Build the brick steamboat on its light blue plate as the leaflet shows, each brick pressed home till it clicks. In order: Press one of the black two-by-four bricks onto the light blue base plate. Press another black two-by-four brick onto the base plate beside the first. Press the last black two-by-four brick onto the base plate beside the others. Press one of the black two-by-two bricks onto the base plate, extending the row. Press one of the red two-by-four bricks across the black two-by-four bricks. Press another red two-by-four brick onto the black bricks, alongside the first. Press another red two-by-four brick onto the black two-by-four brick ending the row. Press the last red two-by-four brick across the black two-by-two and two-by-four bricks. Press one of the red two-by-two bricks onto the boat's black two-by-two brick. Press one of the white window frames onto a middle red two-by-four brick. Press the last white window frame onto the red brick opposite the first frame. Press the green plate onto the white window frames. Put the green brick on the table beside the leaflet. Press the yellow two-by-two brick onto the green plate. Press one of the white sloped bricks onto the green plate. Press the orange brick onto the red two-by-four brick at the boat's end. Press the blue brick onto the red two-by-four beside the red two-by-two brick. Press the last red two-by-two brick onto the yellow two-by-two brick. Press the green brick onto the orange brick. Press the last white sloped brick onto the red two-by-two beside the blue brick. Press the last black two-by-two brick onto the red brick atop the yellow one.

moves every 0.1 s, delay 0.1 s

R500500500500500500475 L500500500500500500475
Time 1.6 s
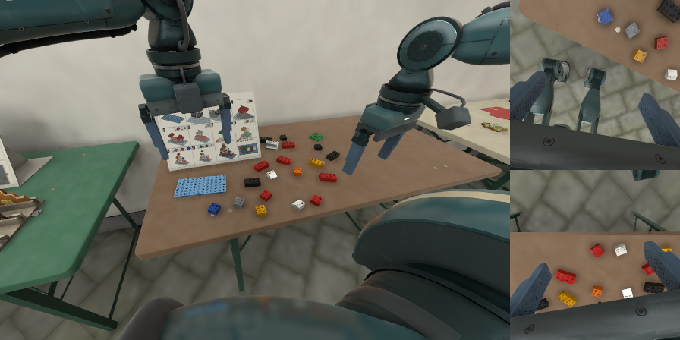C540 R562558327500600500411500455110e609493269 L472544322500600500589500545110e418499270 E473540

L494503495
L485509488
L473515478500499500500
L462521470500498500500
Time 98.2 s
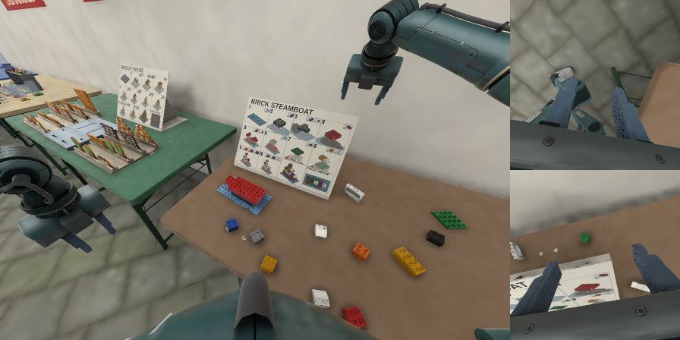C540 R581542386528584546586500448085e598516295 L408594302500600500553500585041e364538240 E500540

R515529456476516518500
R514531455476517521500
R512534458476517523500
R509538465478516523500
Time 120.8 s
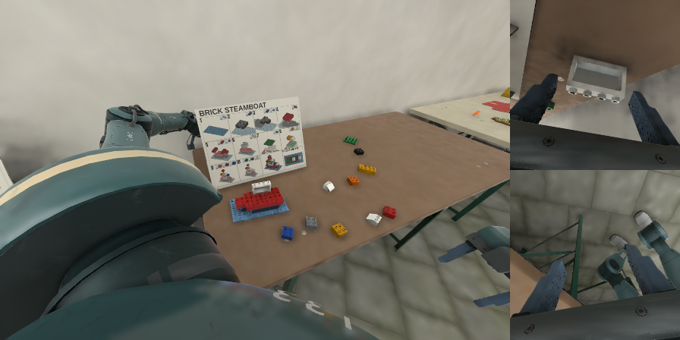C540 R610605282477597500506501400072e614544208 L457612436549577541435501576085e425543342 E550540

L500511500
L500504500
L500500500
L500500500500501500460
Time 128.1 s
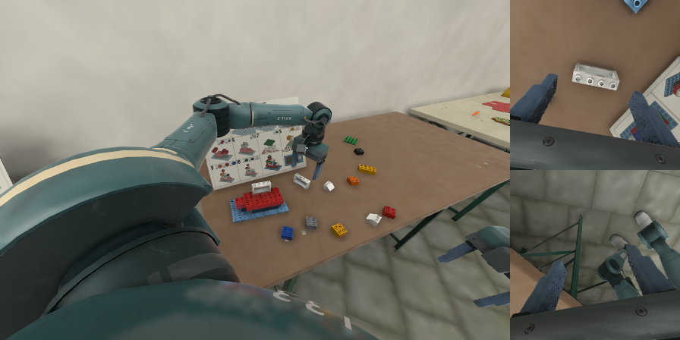C540 R610605282477597500506501400072e614544208 L546602371500600499435501576086e472541353 E550540

L500530502
L500526502
L500515501
hold
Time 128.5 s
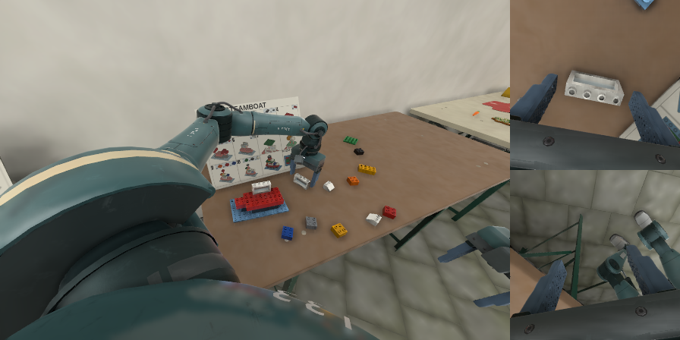C540 R610605282477597500506501400072e614544208 L546613371500600499435501576086e473545353 E550540

hold
L500500500500500500467
hold
hold
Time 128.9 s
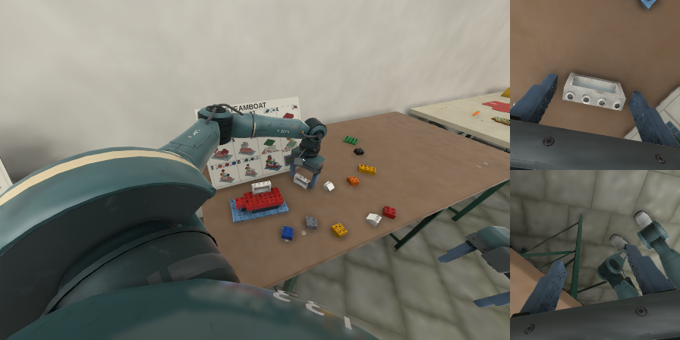C540 R610605282477597500506501400072e614544208 L546614371500600500435501576081e473546353 E550540

hold
hold
hold
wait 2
L500487499
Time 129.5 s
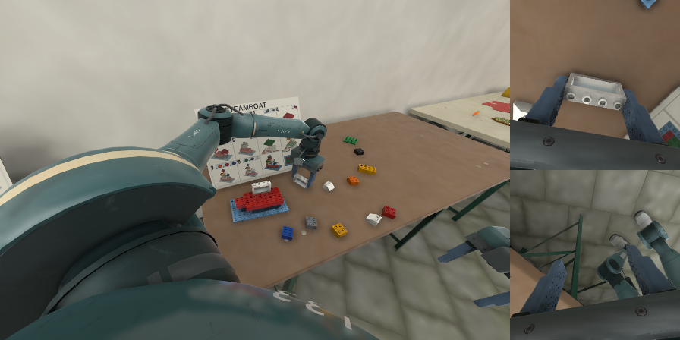C540 R610605282477597500506501400072e614544208 L546614371500600499435501576063e473546353 E550540

L498474494
L492468480
L485472464
L477479453
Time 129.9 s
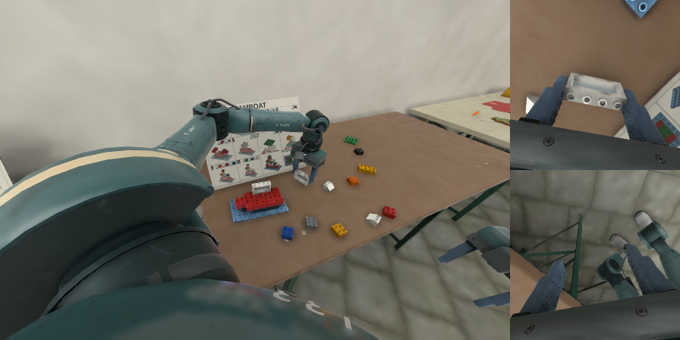C540 R610605282477597500506501400072e614544208 L544605367501600500435501576063e470542353 E550540

L471488450500497501500
L469494459500485501500
L472496471499473500500
L474497480499465500500
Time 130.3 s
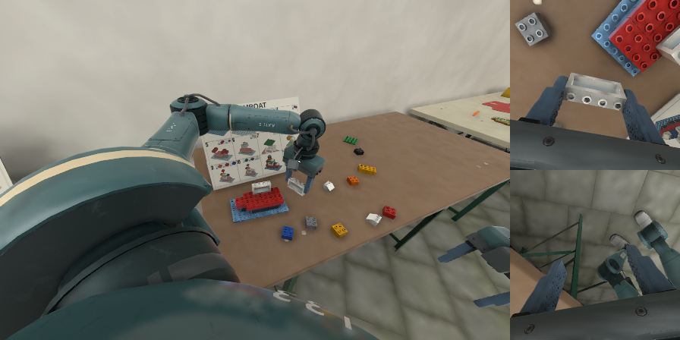C540 R610605282477597500506501400072e614544208 L533599348500600501429500570063e457540353 E550540

L475497485499463500500
L475497489500462500500
L474496492500462500500
L473496495500463500500
